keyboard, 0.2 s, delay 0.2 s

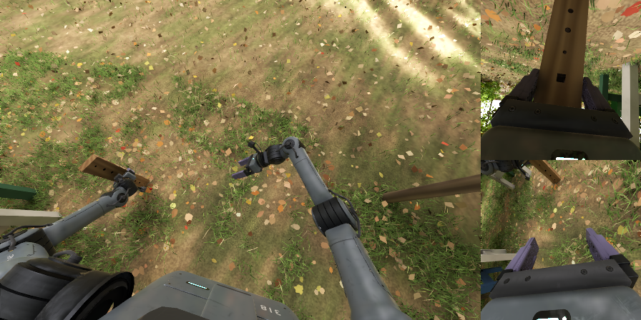R -9 758 244, -77 62 -11, 28 50 82, 94. L -656 875 239, -63 65 43, -57 0 -82, 82. Base. Head 15 69. Camera 1127, 0 93 36, 100 0 0

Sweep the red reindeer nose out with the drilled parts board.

L> d3 f1 s3 x10
